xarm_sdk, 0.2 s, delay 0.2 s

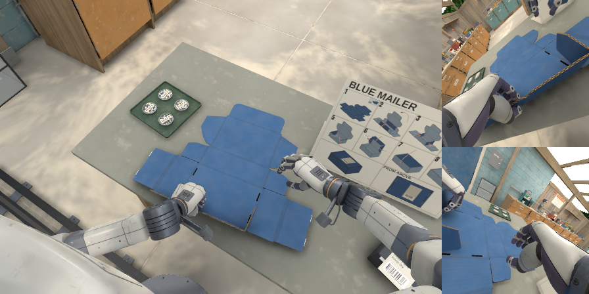R 540 -233 890, 11 47 -87, 47 75 47, 30, tips 15 24 124, 21 69 125, 4 69 125, -12 70 122, -28 72 109. L 376 -20 830, 5 -1 -100, -100 3 -5, 0, tips 16 -33 123, 22 -46 123, 4 -47 123, -13 -46 121, -27 -49 110. Base. Camera 137 -201 1656, 47 21 -86, 39 -92 -1
right.set_servo_cartesian([539.7, -232.7, 889.5, 151.9, -8.0, 151.8])
right.set_gripper_position(262)
right.move_thumb(14.8, 24.5, 124.5)
right.move_index(21.0, 68.7, 125.2)
right.move_middle(4.0, 69.4, 125.4)
right.move_ring(-12.4, 69.7, 121.6)
right.move_little(-27.6, 72.1, 109.1)
left.set_servo_cartesian([375.7, -19.5, 829.6, -177.2, -0.5, -91.6])
left.set_gripper_position(0)
left.move_thumb(15.9, -33.3, 122.9)
left.move_index(21.9, -45.6, 122.7)
left.move_middle(4.1, -46.8, 123.3)
left.move_ring(-12.9, -46.1, 120.6)
left.move_little(-27.1, -48.6, 109.6)
base.move(0.0, 0.0, 0.0)

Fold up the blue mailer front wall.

right.set_servo_cartesian([574.8, -265.1, 843.3, 145.4, -0.3, 153.6])
right.set_gripper_position(268)
right.move_thumb(14.9, 23.9, 124.7)
right.move_index(20.9, 68.9, 125.2)
right.move_middle(4.0, 69.6, 125.5)
right.move_ring(-12.4, 69.6, 121.7)
right.move_little(-27.5, 72.0, 109.1)
left.set_servo_cartesian([369.7, -19.4, 877.6, -168.2, -0.2, -94.2])
left.move_thumb(18.4, -62.1, 110.3)
left.move_index(19.5, -34.8, 117.2)
left.move_middle(4.9, -41.4, 120.0)
left.move_ring(-12.0, -43.4, 119.5)
left.move_little(-27.0, -48.6, 109.6)
